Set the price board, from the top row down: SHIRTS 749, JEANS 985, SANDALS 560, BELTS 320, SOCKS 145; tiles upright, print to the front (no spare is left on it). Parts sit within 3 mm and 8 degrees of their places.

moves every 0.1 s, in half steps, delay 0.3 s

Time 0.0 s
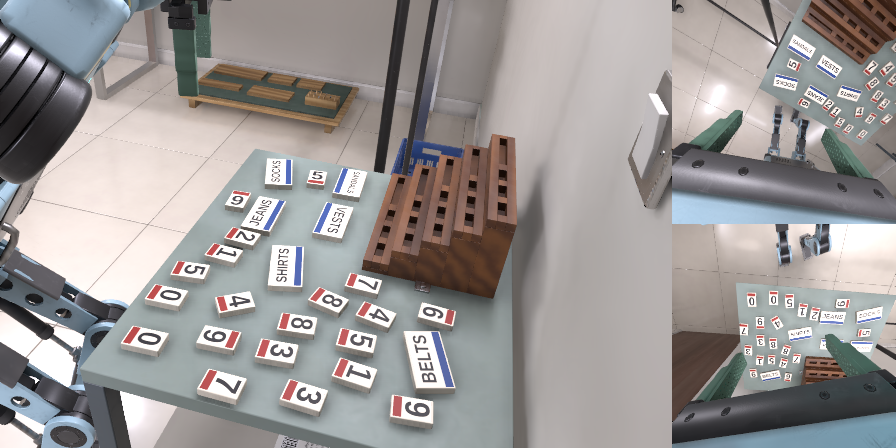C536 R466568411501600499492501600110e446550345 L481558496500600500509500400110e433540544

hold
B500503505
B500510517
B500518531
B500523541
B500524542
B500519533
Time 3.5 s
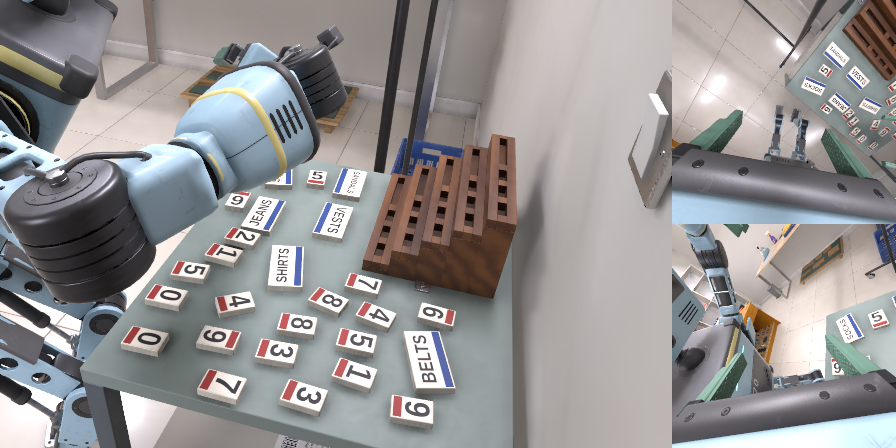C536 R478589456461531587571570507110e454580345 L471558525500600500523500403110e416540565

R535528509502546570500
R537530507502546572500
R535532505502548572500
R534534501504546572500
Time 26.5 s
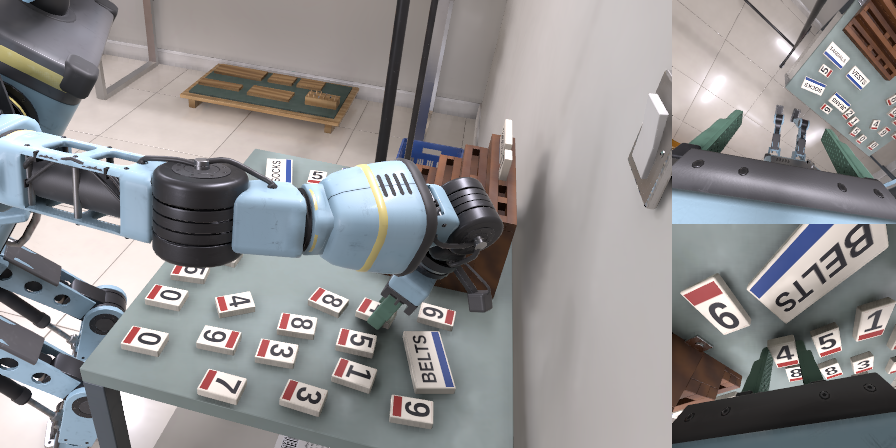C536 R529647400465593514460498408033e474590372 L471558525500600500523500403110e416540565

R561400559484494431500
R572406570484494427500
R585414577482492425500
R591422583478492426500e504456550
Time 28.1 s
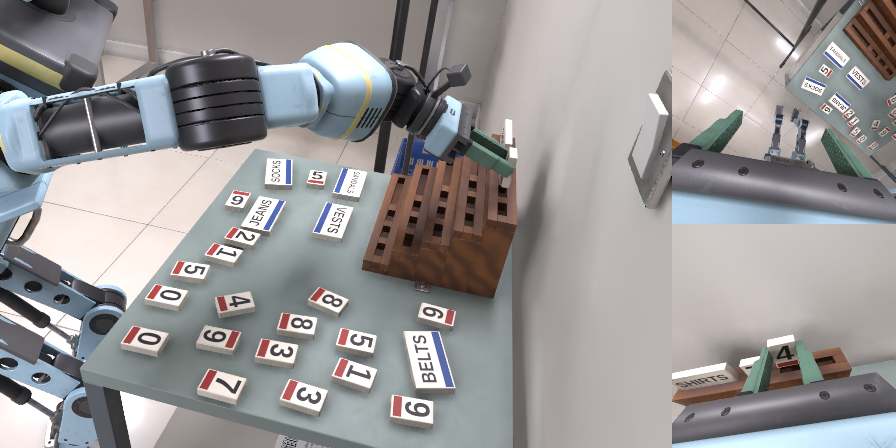C536 R575604440591537480479499402033e475569393 L471558525500600500523500403110e416540565

hold
R500506500
R500510498
R500514498
R500518500
R500520500
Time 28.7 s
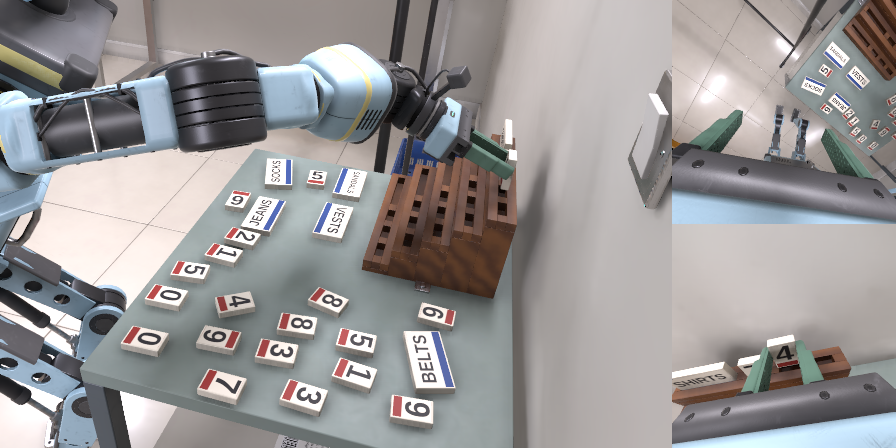C536 R575605440590538480478499402033e475569393 L471558525500600500523500403110e416540565

R500520500
R500518500
R500514500
hold
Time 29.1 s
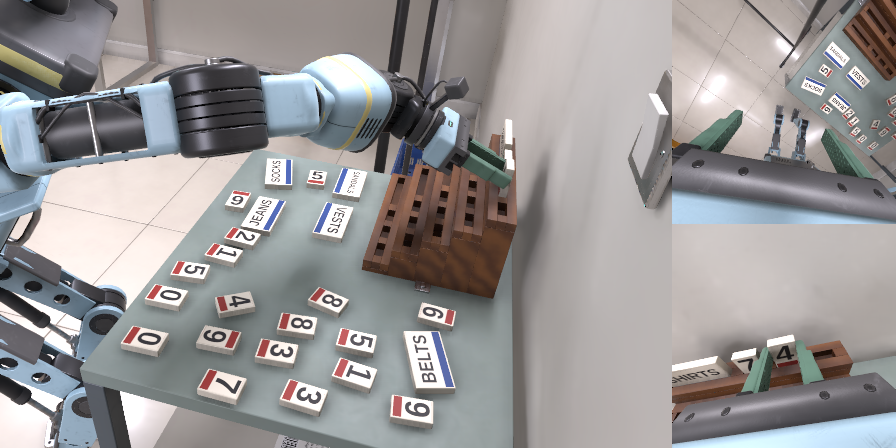C536 R575609439590538480478499402033e476571392 L471558525500600500523500403110e416540565

hold
R500502500500502502510
hold
hold
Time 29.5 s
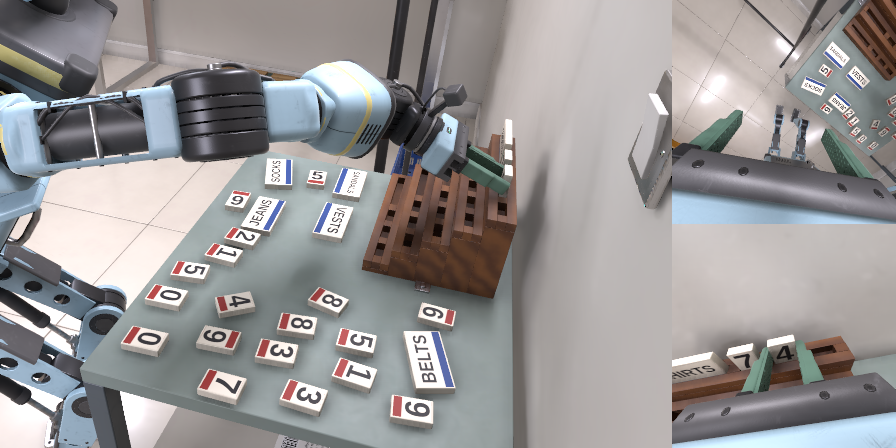C536 R575611439591537480479499402033e476572392 L471558525500600500523500403110e416540565

hold
R498498500
R488494503
R478488500500500502500e491480487
R460486481501498512500e485468467
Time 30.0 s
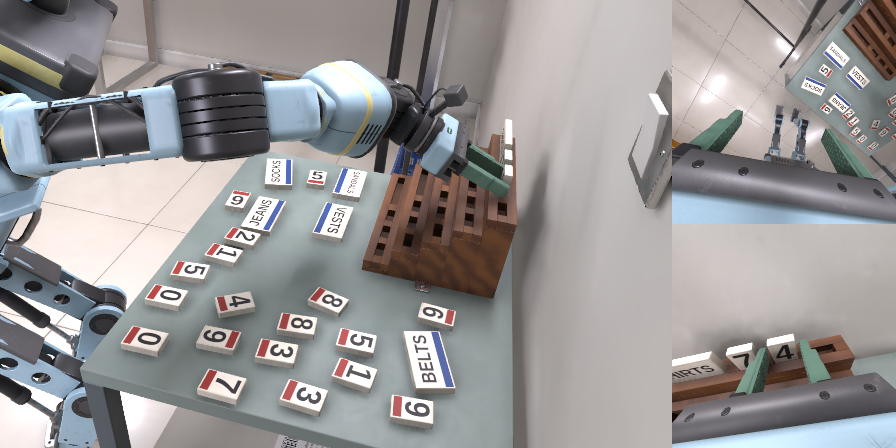C536 R575612439590538479478499403043e476572393 L471558525500600500523500403110e416540565

R446488456504498524500
R443504420507498540500e474492406
R447520392508498551500e469510392
R452532378508498551500e463514397
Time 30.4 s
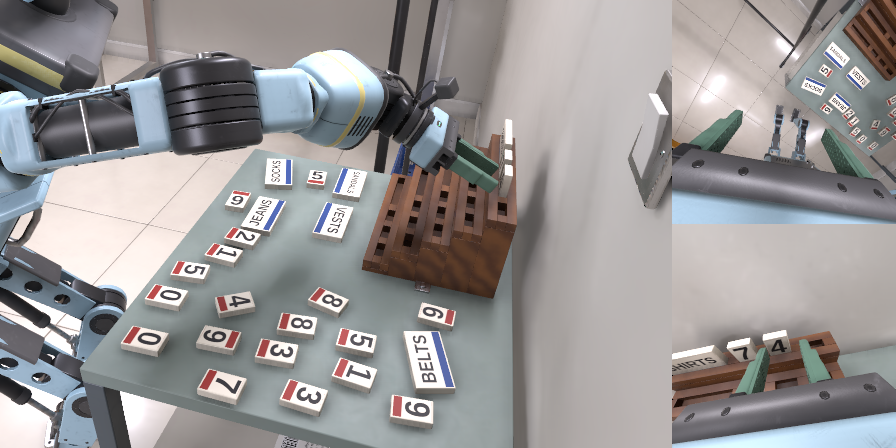C536 R566609435586546480479499402043e473567385 L471558525500600500523500403110e416540565

R456536375508498548500e463516411
R458540377508496546500e464520423
R458542377508496544500e464526431
R460544379505498542500e469528444
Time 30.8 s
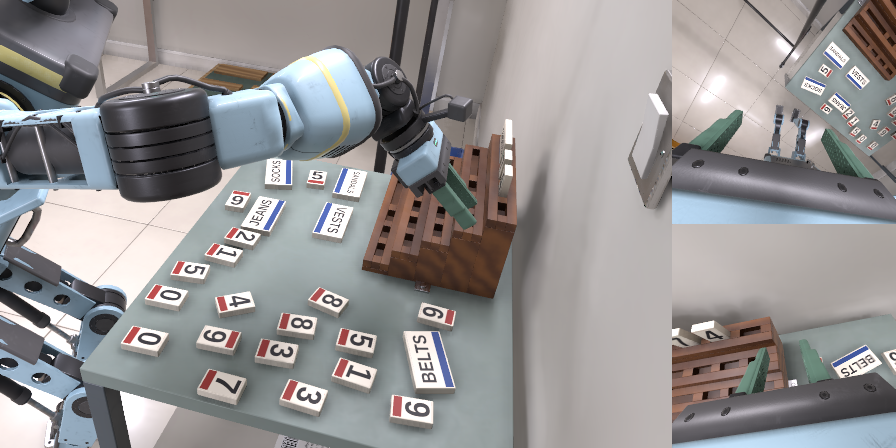C536 R555615410564575485481497402043e465569363 L471558525500600500523500403110e416540565

R462546379506498544500e479524462
R464550383508496548500e490524479
R469552392510496547500e502524496
R475548412507496542500
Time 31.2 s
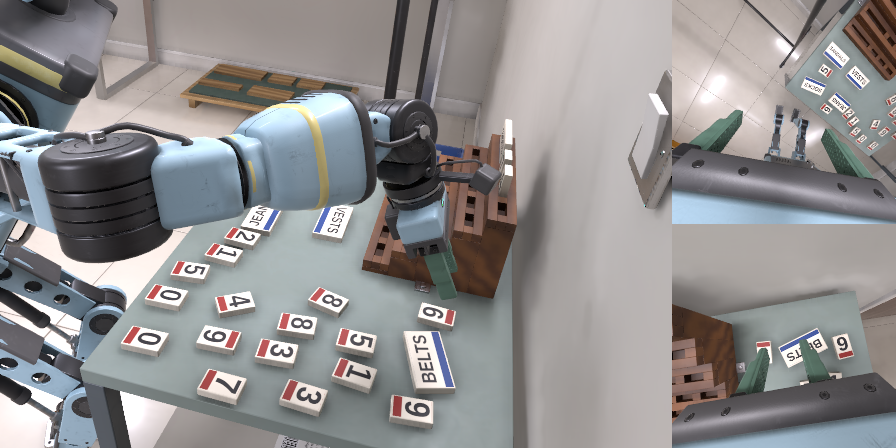C536 R547623386540591490484496401043e459574352 L471558525500600500523500403110e416540565

R483538437507496534500
R489532463504498524500
R495524482501498512500
R499514492
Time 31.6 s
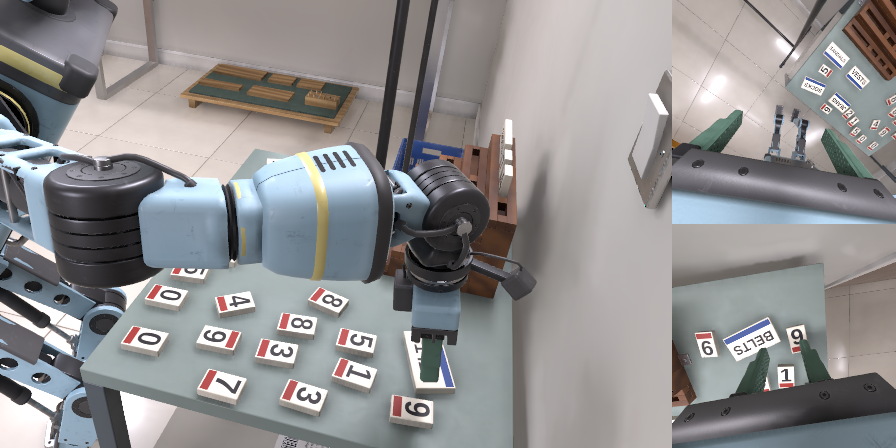C536 R540635363505600498488499401043e461580352 L471558525500600500523500403110e416540565

R500508498
hold
hold
hold
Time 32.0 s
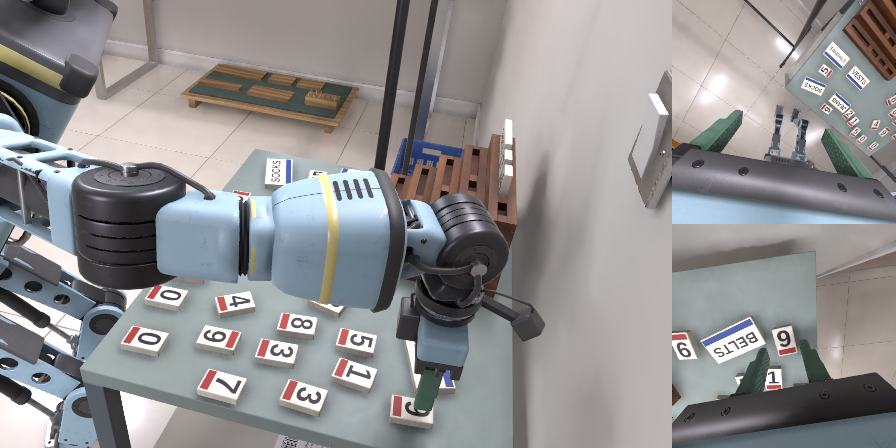C536 R540638360499600499489499401043e463582354 L471558525500600500523500403110e416540565

R500510500500500500497
R498520500
R498532500
R498540500
R500540500498500498500
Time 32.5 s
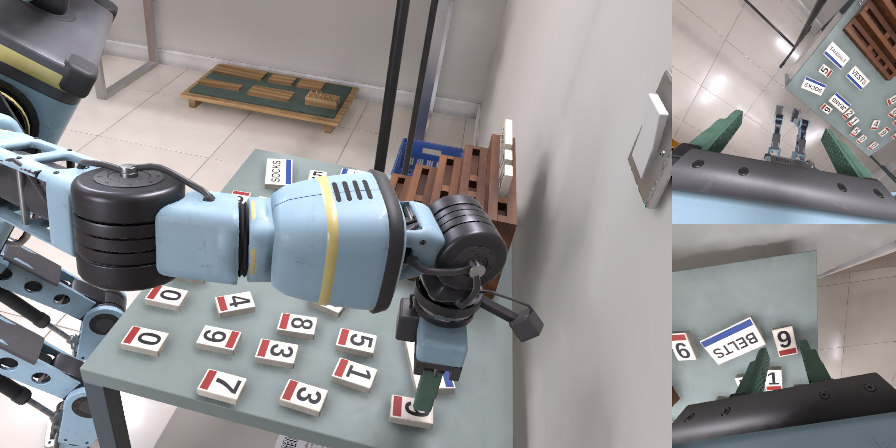C536 R540639361499600499489499401040e463583353 L471558525500600500523500403110e416540565

R500536500
R500526500500500500500
R500514500
R500506500
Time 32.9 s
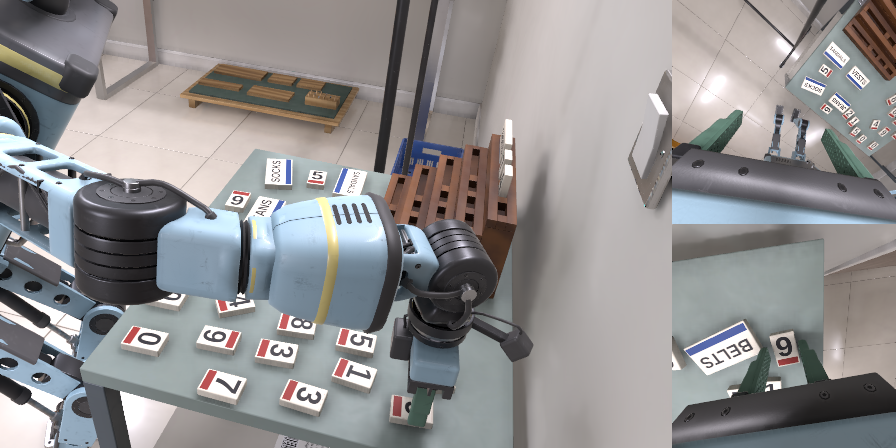C536 R539647361500600498489498401040e462586352 L471558525500600500523500403110e416540565

hold
hold
R500504500500500500460
hold
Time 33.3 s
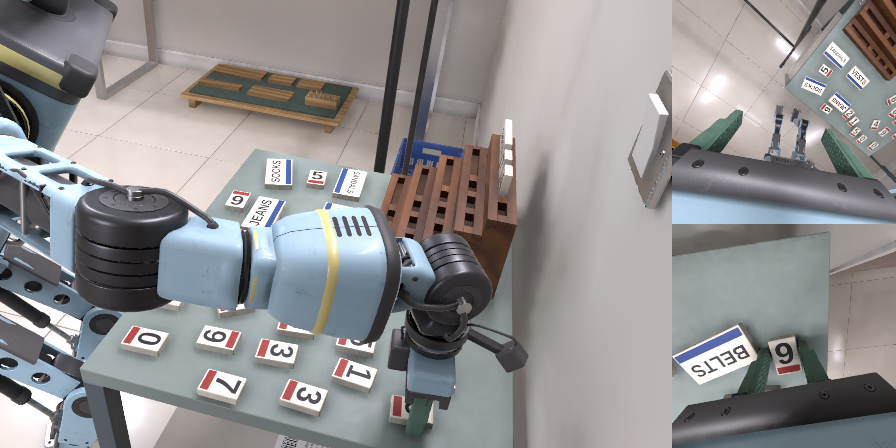C536 R539651361500600499489499401040e463587352 L471558525500600500523500403110e416540565

hold
hold
R500500498e502492504 Le500500500
R500490498
R500472502
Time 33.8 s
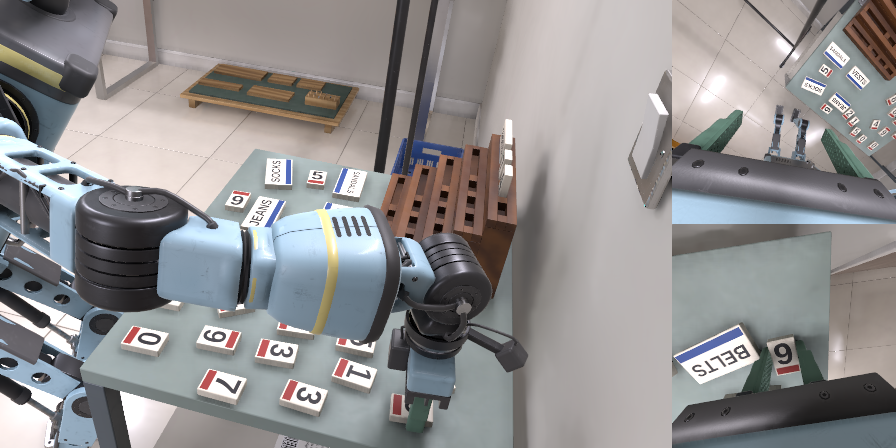C536 R539651361500600499489499401033e463588352 L471558525500600500523500403110e416540565

R505446514497500492500
R512422527494500480500
R522414548493502464500
R532412572490504449500e468462475
